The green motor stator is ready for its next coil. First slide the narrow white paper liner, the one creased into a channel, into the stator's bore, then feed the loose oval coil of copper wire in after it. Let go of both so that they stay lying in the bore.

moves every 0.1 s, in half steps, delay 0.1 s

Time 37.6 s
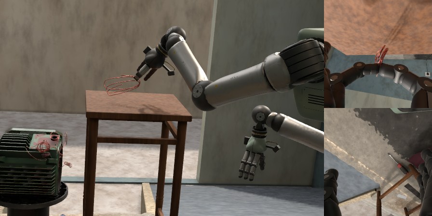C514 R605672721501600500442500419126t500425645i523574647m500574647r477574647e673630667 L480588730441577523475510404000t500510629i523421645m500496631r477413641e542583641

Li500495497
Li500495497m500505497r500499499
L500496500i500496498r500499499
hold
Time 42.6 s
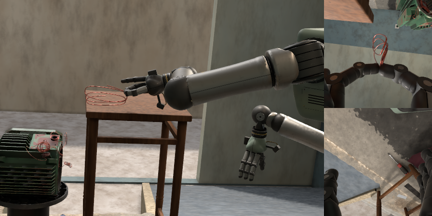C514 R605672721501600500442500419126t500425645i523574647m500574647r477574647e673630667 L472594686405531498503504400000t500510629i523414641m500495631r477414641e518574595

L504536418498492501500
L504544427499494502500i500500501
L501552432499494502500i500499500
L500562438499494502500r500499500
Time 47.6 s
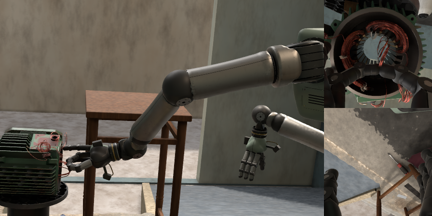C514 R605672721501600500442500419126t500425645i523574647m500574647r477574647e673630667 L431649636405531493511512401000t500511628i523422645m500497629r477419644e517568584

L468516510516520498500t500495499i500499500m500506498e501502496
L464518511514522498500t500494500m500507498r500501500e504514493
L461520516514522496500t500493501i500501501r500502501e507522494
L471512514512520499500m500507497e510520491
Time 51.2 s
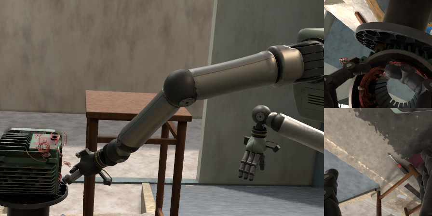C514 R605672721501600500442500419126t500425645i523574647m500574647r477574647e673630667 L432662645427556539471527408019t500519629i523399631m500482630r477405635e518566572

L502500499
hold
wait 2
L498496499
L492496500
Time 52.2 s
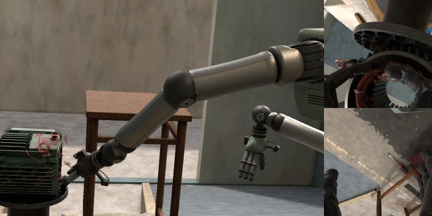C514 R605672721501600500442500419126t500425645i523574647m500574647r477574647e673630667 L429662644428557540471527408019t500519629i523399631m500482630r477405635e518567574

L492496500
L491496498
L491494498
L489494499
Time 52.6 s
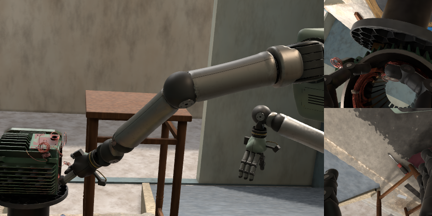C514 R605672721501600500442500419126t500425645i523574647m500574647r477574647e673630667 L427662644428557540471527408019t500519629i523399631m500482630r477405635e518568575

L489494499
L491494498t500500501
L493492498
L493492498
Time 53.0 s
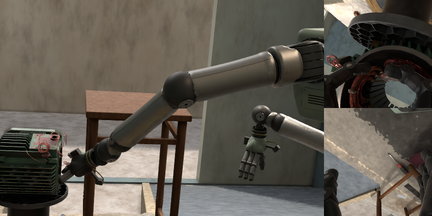C514 R605672721501600500442500419126t500425645i523574647m500574647r477574647e673630667 L425662644428557540471528408018t500519629i523399631m500482630r477405635e517568576

L499494498
L508496500
L513498501
L513498501
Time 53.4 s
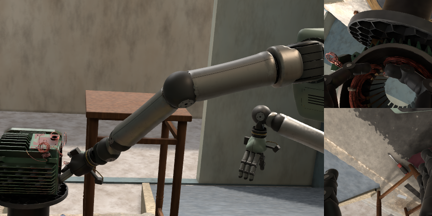C514 R605672721501600500442500419126t500425645i523574647m500574647r477574647e673630667 L425661643428557540471528408019t500519629i523399631m500482630r477405635e517568575

L513496501
L513494501t500500499
L513494503
L513496501e498492501
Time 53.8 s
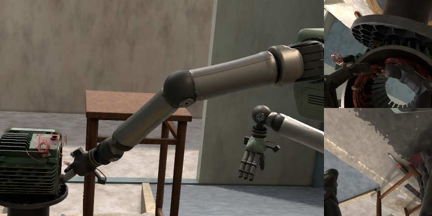C514 R605672721501600500442500419126t500425645i523574647m500574647r477574647e673630667 L428661644428557540471528408019t500519629i523399631m500482630r477405635e518567574

L513496501
L513494501
L512494499
L511494501t500502500m500498500
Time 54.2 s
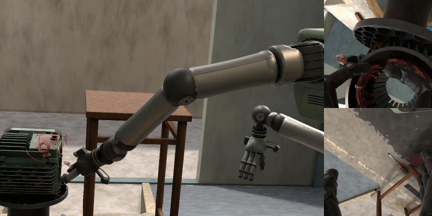C514 R605672721501600500442500419126t500425645i523574647m500574647r477574647e673630667 L430660644428557540471527408019t500519629i523399631m500482630r477405635e517565573

L511492503498498501500t500506500m500495500
L511492501t500509501m500491500
L510490499t500511500m500489500
L510490499t500512502m500488502
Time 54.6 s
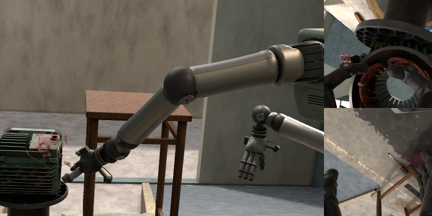C514 R605672721501600500442500419126t500425645i523574647m500574647r477574647e673630667 L432659644427557539472527408030t500525629i523399631m500477631r477405635e517564571

L510488499498500499500t500512507m500488507
L510490499498498499500t500510507m500491507
L510490499
L510492499t500503503
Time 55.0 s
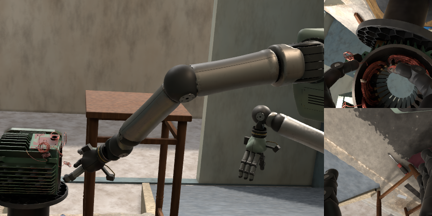C514 R605672721501600500442500419126t500425645i523574647m500574647r477574647e673630667 L434658644427558537473526407056t500537635i523399631m500463637r477405635e517562570

L510490499498500501500
L510490499498498501500
L510490499
L508490500498498501500
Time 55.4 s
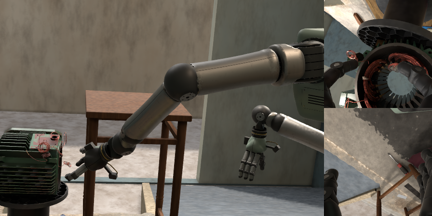C514 R605672721501600500442500419126t500425645i523574647m500574647r477574647e673630667 L436656643427558536474525407059t500539637i523399631m500462638r477405635e518561568

L508490500
L510490499498500499500
L510488499
L508486500500498500500
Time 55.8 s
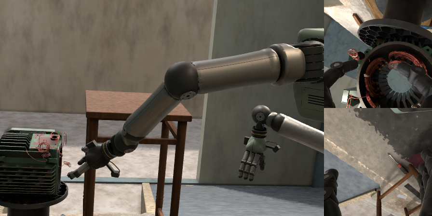C514 R605672721501600500442500419126t500425645i523574647m500574647r477574647e673630667 L438654643427559535474524406059t500539637i523399631m500462638r477405635e518560567

L506488498498498501500
L508490500498498499500
L508488500
L508488498498498501500
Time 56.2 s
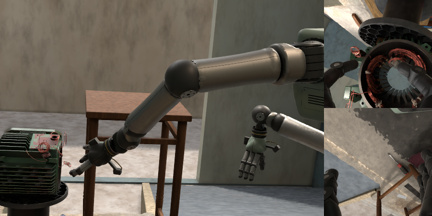C514 R605672721501600500442500419126t500425645i523574647m500574647r477574647e673630667 L439652643427560534476523406059t500539637i523399631m500462638r477405635e518558565

L508488500
L508488500498498501500
L508488498498498499500
L508488500
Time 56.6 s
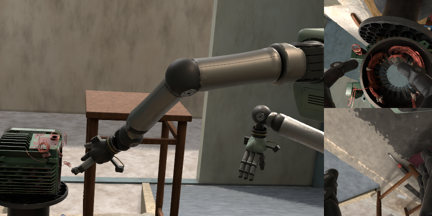C514 R605672721501600500442500419126t500425645i523574647m500574647r477574647e673630667 L441650643427560532477522405059t500539637i523399631m500462638r477405635e518557564

L508488500
L508490498498498501500
L508488500
L508488500498498499500
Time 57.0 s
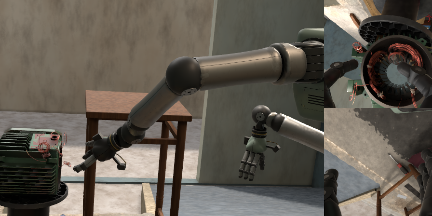C514 R605672721501600500442500419126t500425645i523574647m500574647r477574647e673630667 L442648642427561530478521405059t500539637i523399631m500462638r477405635e518556563

L508488498
L508488500
L508488500498498501500
L508488498e497488505
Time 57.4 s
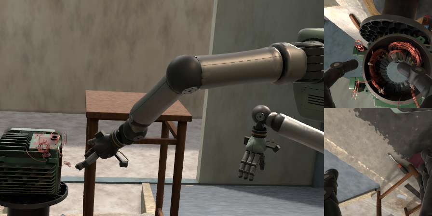C514 R605672721501600500442500419126t500425645i523574647m500574647r477574647e673630667 L444646642427562529479520404059t500539637i523399631m500462638r477405635e518555562

L508488500498498501500e499492502
L508488500e500498500
L510490497498498499500
L508488498
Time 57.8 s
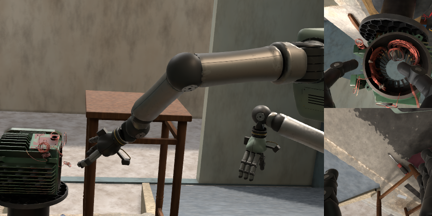C514 R605673721501600500442500419126t500425645i523574647m500574647r477574647e673630667 L445644642426562527480518404059t500539637i523399631m500462638r477405635e518553561

L508488500
L508488500498498501500
L508488500498498499500
L508488500
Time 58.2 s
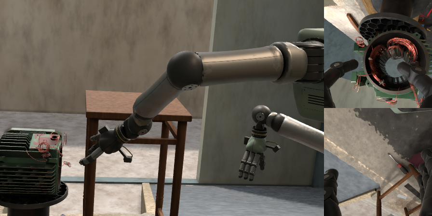C514 R605672721501600500442500419126t500425645i523574647m500574647r477574647e673630667 L447643641426562526481518403059t500539637i523399631m500462638r477405635e519552560

L508488500498498501500
L508490498
L508488500498498499500
L508488498
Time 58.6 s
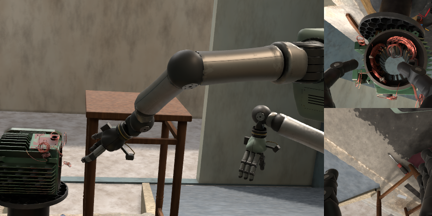C514 R605672721501600500442500419126t500425645i523574647m500574647r477574647e673630667 L448640641426563524482516403059t500539637i523399631m500462638r477405635e519552560

L508488500498500501500
L508490500498498501500
L508488500
L508488500498498499500
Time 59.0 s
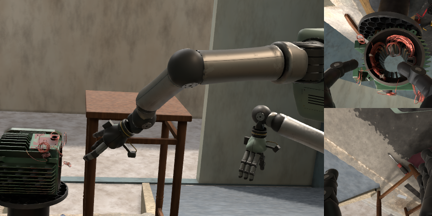C514 R605672721501600500442500419126t500425645i523574647m500574647r477574647e673630667 L450638641426564522483515403059t500539637i523399631m500462638r477405635e519551559

L508490498
L508490500
L508488500498498501500
L508488500
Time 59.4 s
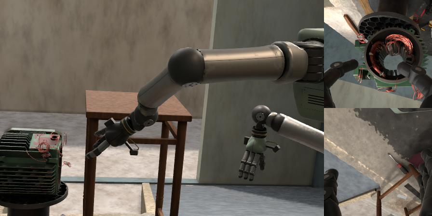C514 R605672721501600500442500419126t500425645i523574647m500574647r477574647e673630667 L451637641427565521484514402059t500539637i523399631m500462638r477405635e519550559

L509488502498498499500
L510488497
L508488500498500501500
L508490498498498501500
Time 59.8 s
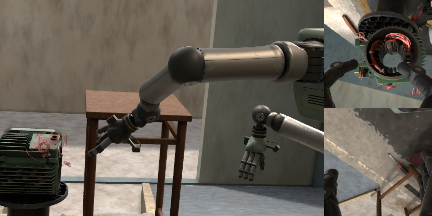C514 R605672721501600500442500419126t500425645i523574647m500574647r477574647e673630667 L453634640427565519486513402059t500539637i523399631m500462638r477405635e519549559

L508490500498498499500
L508488500
L508488500498498501500
L508488498
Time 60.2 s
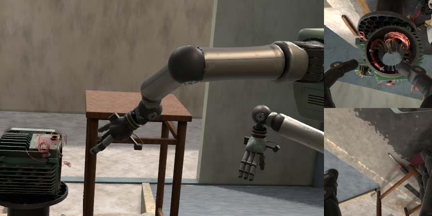C514 R605672721501600500442500419126t500425645i523574647m500574647r477574647e673630667 L454633640427566518486511402059t500539637i523399631m500462638r477405635e519549559

L508488500498498501500
L510488499
L508488500498500499500
L508488498498498499500
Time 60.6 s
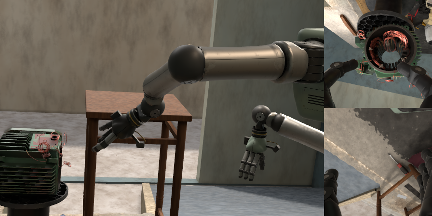C514 R605672721501600500442500419126t500425645i523574647m500574647r477574647e673630667 L456631640427566516488510401059t500539637i523399631m500462638r477405635e519548559

L508488500
L508490500498498501500
hold
hold
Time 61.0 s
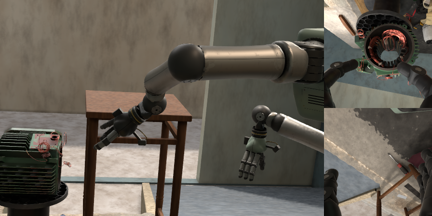C514 R605672721501600500442500419126t500425645i523574647m500574647r477574647e673630667 L457629640427566514489509401059t500539637i523399631m500462638r477405635e519547559

hold
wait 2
L502498501e495492505
Le495492505
L502498501
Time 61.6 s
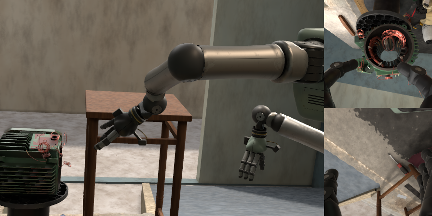C514 R605672721501600500442500419126t500425645i523574647m500574647r477574647e673630667 L457629640427567514489509401059t500539637i523399631m500462638r477405635e519547560

hold
hold
hold
hold
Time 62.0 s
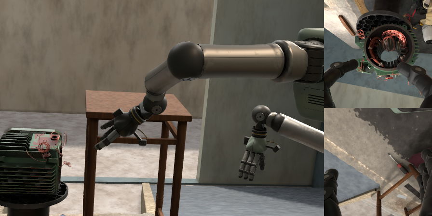C514 R605672721501600500442500419126t500425645i523574647m500574647r477574647e673630667 L457629640427567514489509401059t500539637i523399631m500462638r477405635e518546560

hold
hold
hold
hold
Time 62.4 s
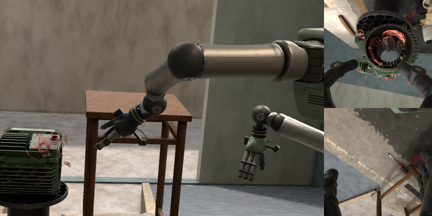C514 R605672721501600500442500419126t500425645i523574647m500574647r477574647e673630667 L457629640427567514489509401059t500539637i523399631m500462638r477405635e518546560

done
